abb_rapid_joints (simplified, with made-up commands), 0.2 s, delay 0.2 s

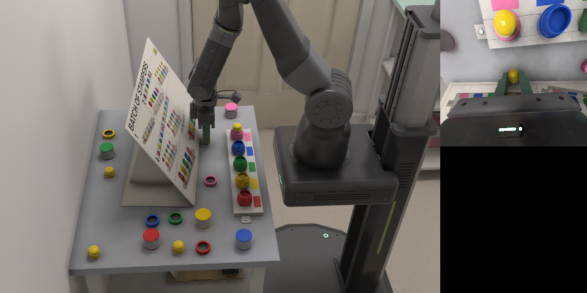R joints 12 42 118 0 21 -12, 369 -131 25, 0 0 -100, -1 100 0, 23. Torso joints 469. Base. Camera 385 1047 1013, -4 -75 -66, -100 5 0
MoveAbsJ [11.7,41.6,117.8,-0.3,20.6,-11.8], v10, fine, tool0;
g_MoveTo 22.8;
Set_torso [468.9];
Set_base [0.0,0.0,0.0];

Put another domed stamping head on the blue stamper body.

MoveAbsJ [9.4,32.0,122.2,-0.3,25.8,-9.5], v200, fine, tool0;
g_MoveTo 17.4;
Set_base [-0.1,0.2,0.0];
